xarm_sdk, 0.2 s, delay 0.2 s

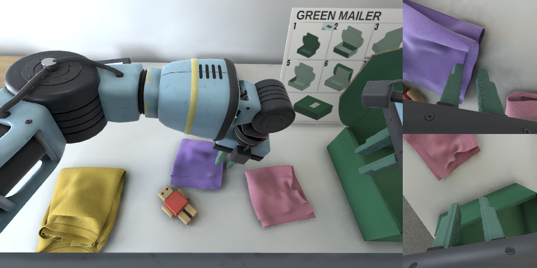R 361 -282 959, 14 1 -99, 98 -18 14, 26. L 437 -59 808, 0 28 -96, -14 -95 -27, 20. Base. Head 0 54. Camera 201 0 1257, 58 0 -81, 0 -100 0
right.set_servo_cartesian([361.3, -281.8, 958.8, 172.2, -2.0, 80.1])
right.set_gripper_position(201)
left.set_servo_cartesian([436.5, -58.7, 807.7, -164.2, 2.4, -7.6])
left.set_gripper_position(156)
base.move(0.0, 0.0, 0.0)
head.move(0.1, 54.4)

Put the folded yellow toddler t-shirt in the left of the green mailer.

right.set_servo_cartesian([361.3, -281.7, 958.8, 172.2, -2.0, 80.1])
left.set_servo_cartesian([433.1, -81.6, 817.8, -175.6, 0.4, -8.2])
base.move(-0.1, -0.1, 0.0)
